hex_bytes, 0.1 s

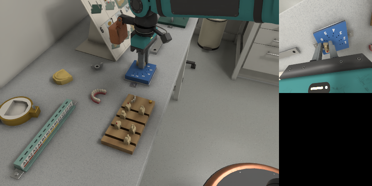R 27 485 653, 0 100 0, -45 0 -89, 22. Camera 522, 2 70 71, 100 -3 0

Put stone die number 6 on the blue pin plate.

7FF8027D4800800800BB5
